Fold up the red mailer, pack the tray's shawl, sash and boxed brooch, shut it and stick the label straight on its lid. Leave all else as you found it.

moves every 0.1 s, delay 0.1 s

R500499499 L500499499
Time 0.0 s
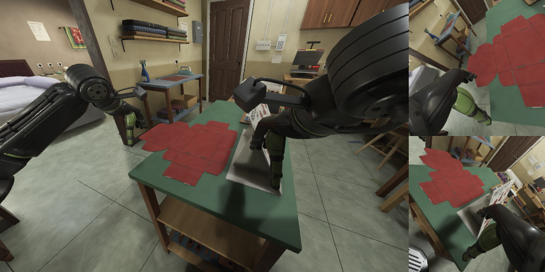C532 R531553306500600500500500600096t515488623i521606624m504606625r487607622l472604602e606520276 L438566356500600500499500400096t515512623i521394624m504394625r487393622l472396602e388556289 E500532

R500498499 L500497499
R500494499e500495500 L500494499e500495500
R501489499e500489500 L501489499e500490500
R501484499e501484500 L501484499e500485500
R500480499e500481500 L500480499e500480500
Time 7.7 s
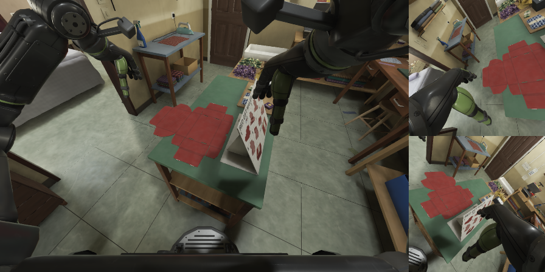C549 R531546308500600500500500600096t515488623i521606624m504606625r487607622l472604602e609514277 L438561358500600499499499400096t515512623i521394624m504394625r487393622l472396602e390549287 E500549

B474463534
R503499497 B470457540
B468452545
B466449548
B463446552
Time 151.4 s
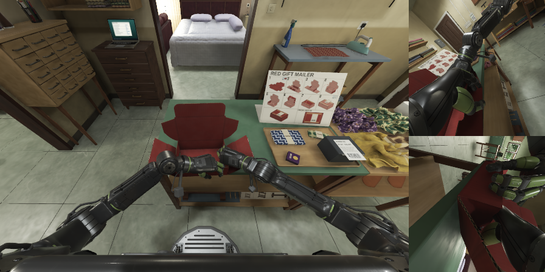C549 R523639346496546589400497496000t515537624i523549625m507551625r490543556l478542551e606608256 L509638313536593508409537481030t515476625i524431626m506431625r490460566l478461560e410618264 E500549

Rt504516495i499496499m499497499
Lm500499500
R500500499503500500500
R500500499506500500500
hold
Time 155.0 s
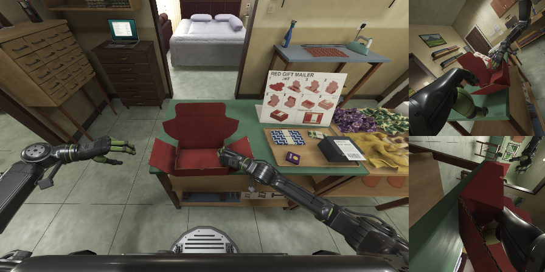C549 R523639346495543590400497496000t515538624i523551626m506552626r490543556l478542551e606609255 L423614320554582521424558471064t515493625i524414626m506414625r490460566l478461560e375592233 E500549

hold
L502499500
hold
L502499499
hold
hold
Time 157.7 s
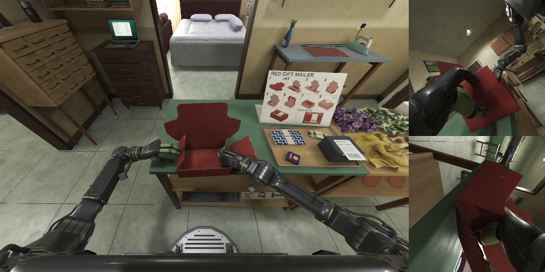C549 R523639345496542591400497496000t515538624i523551626m506551625r490543556l478542551e606609254 L468630331586551506449586496063t515493625i524414625m506415625r490460566l478461560e407619259 E500549

Lm500498501
Lm500497501
L501500499500500502500t500495500i500507501m500505501
Rt501514495m500496498 L503501499500500508500t500489500i500513501m500512501
L505503499499500515500t500489500i500513500m500512500
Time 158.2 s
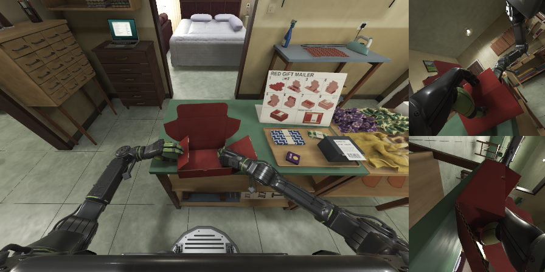C549 R523639346496542591400497496000t515538624i523551626m506551625r490543556l478542551e605609254 L469630331583555506445583496054t515488625i524420626m506418626r490460566l478461560e406618259 E500549

L506504499498500519500t500489500i500512500m500513500
L505505500498500520500t500490500i500506500m500513499e483486506
L503505500499500519500t500490500i500506500m500507499
L502505499499500519500t500501499i500502499m500503498
L503505499498500520500t500497499i499504499m500505498r500500499l501500498
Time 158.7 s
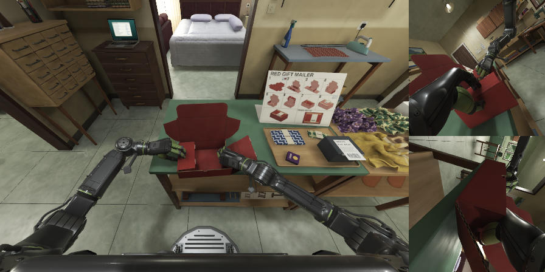C549 R523639346496542591400497497000t515538624i523551626m506551625r490543556l478542551e605609254 L471633332560580504420560495031t515476625i524430626m506428626r490460566l478461560e399612262 E500549

L502506499498500520500t500498499i499505499r500500497
L501505499499500519500t500495499i500505499m500504499l500500497
L501504499499500519500t500496499i500505499m500504499
L501505499499499519500r500499498l500500498
L500506499498499520500
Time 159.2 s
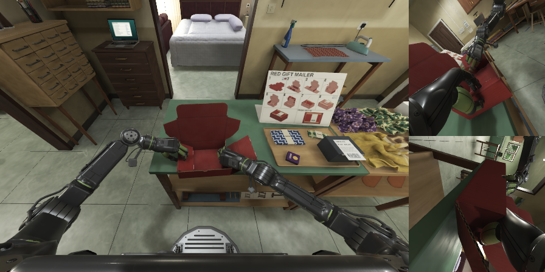C549 R523639346496542591400497497000t515538624i523551626m506551625r490543556l478542551e605609254 L471636332529596502405529494023t515472623i524434625m506433624r490460563l479461557e396606270 E500549

L499506499498500520500
L499505499499500518500
L497504499
hold
hold
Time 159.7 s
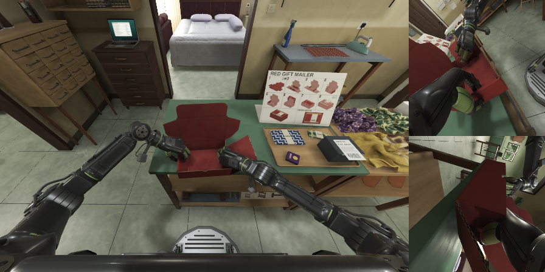C549 R523639345496542591400497497000t515538624i523551626m506551625r490543556l478542551e605609254 L470637332507600501400507493022t516471623i524435625m506434624r490459562l479461556e397602276 E500549

Lt500498500i500503500m500502500
R500499499 L500499499500500500500
Lt500499500
L499500499t500498500i499504500m500502500
hold
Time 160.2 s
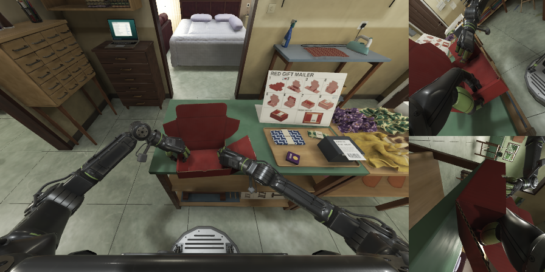C549 R523639345496542591400497497000t515538624i523551626m506551625r490543556l478542551e605609254 L471637332507600501400507493020t516471623i524436625m506435624r490459562l479461556e397602276 E500549

hold
hold
Lt500496499i500504499m500502500r500500499l500499499
R499500500 Lt500494499i500506499m500504500r500499497l500499498
hold
R500500500 Lt500498499i499504499m500502499r499500497l500499498
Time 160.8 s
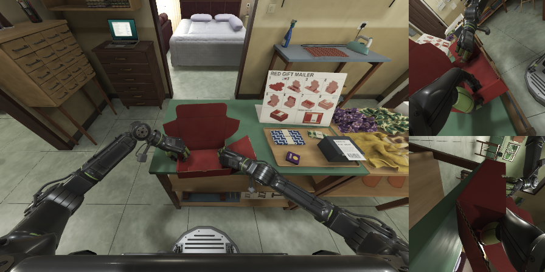C549 R523639345496542591400497496000t515538624i523551626m506551625r490543556l478542551e605609254 L471637332507600501400507493017t515469623i524437625m507437625r490459560l478460555e397602276 E500549

L498501499t500499500i499502499m499500500r499499498
L497502499t500501500r499500500
L496502499t500502501i500501500r500500502l501501501
L496502500499500500500i500502500r500501503l501501502
L497502500t500502501m501500500r500501503l501501503
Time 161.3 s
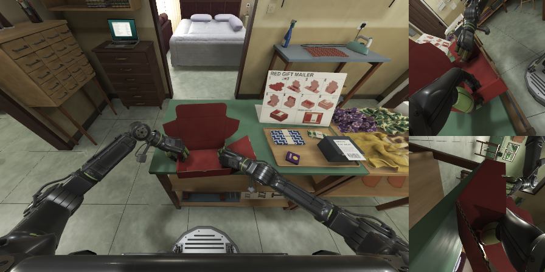C549 R523639346496542591400497496000t515538624i523551626m506551625r490543556l478542551e605609254 L470638332507600501401507493019t515471624i523437625m506436625r490459559l479459554e397602275 E500549

Li500498500m501498501r500501505l500501504
Lm501498500r500501505l500501504
Li500498499r500501503
Lr500500502
R500499499 L500499499m499500500
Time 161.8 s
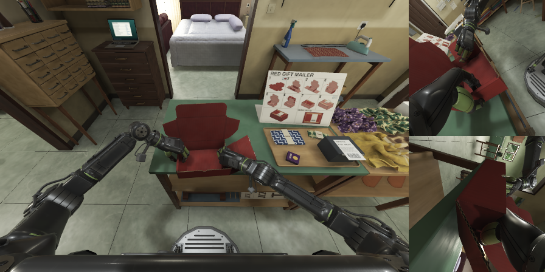C549 R523639346496542591400497496000t515538624i523551626m506551625r490543556l478542551e605609254 L470638332507600500401507493024t515472625i524433625m507433625r490460565l478461559e397602275 E500549

Li500501500m499501500
hold
Li500502500m500502500
hold
Li500503500
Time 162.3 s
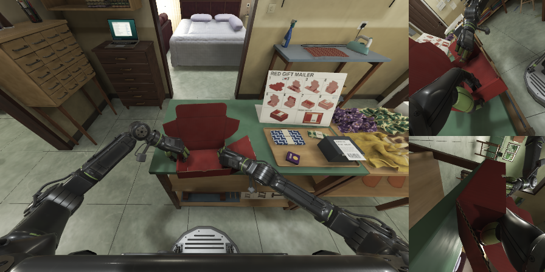C549 R523639345496542591400497497000t515538624i523551626m506551625r490543556l478542551e605609254 L470638332507600500401507493024t515472625i524433625m506433625r490460566l478461559e397602275 E500549

Lm500502500
R500500500
Lm500502500
Li499502500m500502500
Li499503500
L499501499m500502500
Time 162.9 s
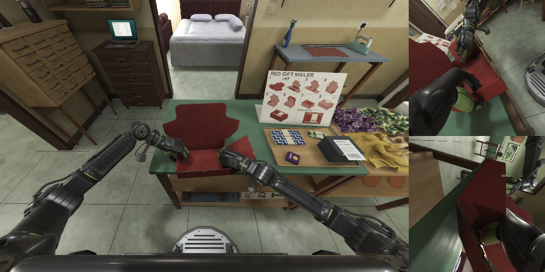C549 R523639345496542591400497496000t515538624i523551626m506551625r490543556l478542551e605609254 L470638332507600500401507493023t515472625i524434626m506434626r490460566l478461559e397602275 E500549

Lm500502499
Rt503513495m499495497 L498501499i500502499
hold
hold
hold
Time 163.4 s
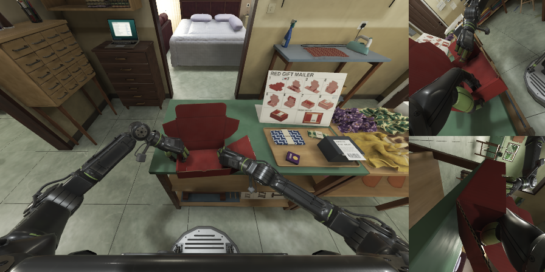C549 R523639346496542591400497496000t515538624i523551626m506551625r490543556l478542551e605609254 L470638332507600500401507493022t515472625i524435625m506435625r490460566l478461559e397602275 E500549

L499501500500500503500t500494500i500501500m500501500
L498502500500500505500m499500500
L498502500500500505500t500495500i500501500m500500501
L498502500500500506500t500495500i500501500m500500501
L499501500500500506500t500495500i500501500m500501500
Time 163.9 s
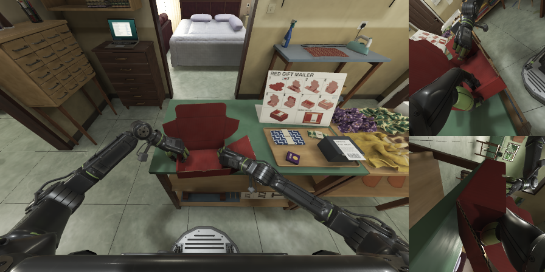C549 R523639346496542591400497496000t515538624i523551626m506551625r490543556l478542551e605609254 L469639332500600500400500493017t515466625i524434626m506433626r490460566l478461559e397601277 E500549

L498502500500500505500t500495500
L496501500500500498500t500494498i499505499m500505498r500500499
L495501500500500492500t501482492i498512496m500512495r500500497l500500498
L494500499501499488500t503471486i497518494m499517493l501500497
L494499499501499487500t504470484i497519493m499518492r500500497
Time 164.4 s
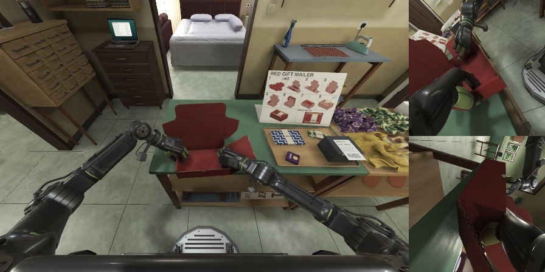C549 R523639346496542591400497497000t515538624i523551626m506551625r490543556l478542551e605609254 L468639332507600500401507493013t515462624i524434625m507434625r490460564l479461557e396602275 E500549

R500500499 L495499499501500487500t504471486r500500497l501499497
L496498500502500486500m499518492r500500497
L497497500502500485500t504473487i498519493r500500497l500499498
Rt502513496m500496498 L497497500502500486500m499519492r500499497l500500498
L498498500501500491500
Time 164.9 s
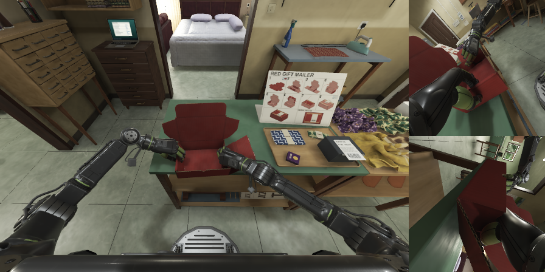C549 R523639346496542591400497497000t515538624i523551626m506551625r490543556l478542551e605609254 L467638332531595503405531493011t515460623i524434626m506434626r490460559l479460554e394606267 E500549

Lt504475488i498520493m499519491r500499498l500499498
hold
hold
Li497516494r500499498l500499499
hold
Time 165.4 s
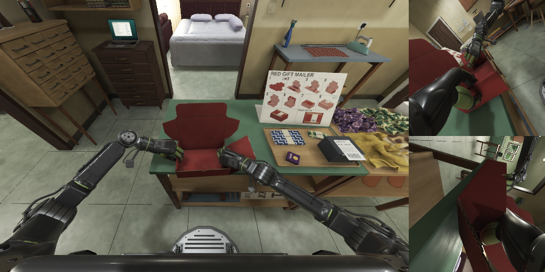C549 R523639346496542591400497497000t515538624i523551626m506551625r490543556l478542551e605609254 L467638332534594503406534493004t515458622i524439625m506439624r490459557l478459552e395606267 E500549

hold
L500498499500500496500m500513494r499498499
L499498499501500492500
L499499499501500490500
L499499499501500491500
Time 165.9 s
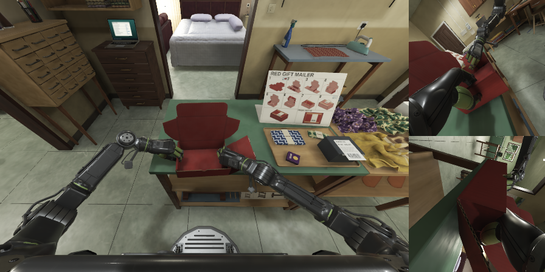C549 R523639346496542591400497496000t515538624i523551626m506551625r490543556l478542551e605609254 L467638332542591503410542494004t515457622i524438625m507438625r489457556l478458551e395608265 E500549

L499499499500500494500t503478489i497515494m499514492
hold
hold
hold
L500495499t503484493i499512496m499511495
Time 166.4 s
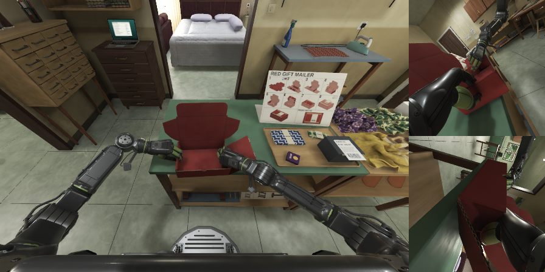C549 R523639346496542591400497496000t515538624i523551626m506551625r490543556l478542551e605609254 L467638332546589503411546493004t515457622i523438625m507438625r489457556l478458551e396609264 E500549

L501493499500500500500t501494498i500504499m500504498
L502494499500500506500t500501500i500499500m500499500
L504498499499500513500
L505500500499500516500
L505502500499500517500
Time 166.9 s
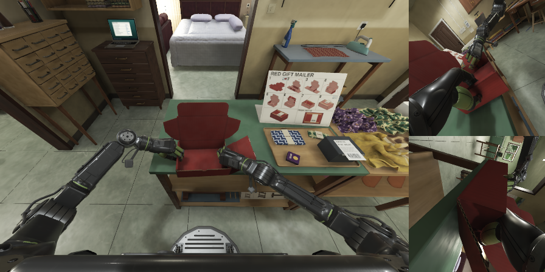C549 R523639346496542591400497496000t515537624i523551626m506551625r490543556l478542551e605609254 L468637332531595502405531493009t515460622i523436625m507436625r489457556l478458551e394605268 E500549

L505502500499500518500i500501500
L506502499498500518500i500503500m500501500
L506502499498500518500t500497499i500503500m500502500
L505502500499500517500m500501500
L503500500500500510500
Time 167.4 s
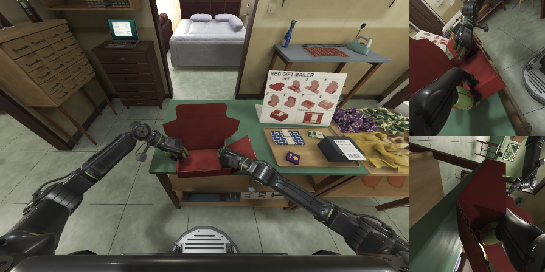C549 R523639346496542591400497496000t515538624i523551626m506551625r490543556l478542551e605609254 L469639332498600500400498493007t515461623i523439625m507438625r489457556l478458551e398601278 E500549

Lt500495498i500502500
hold
L500500499500500500500t500494498
Li499502499
Lt500504501i500501500m500505500r501503510l501503509
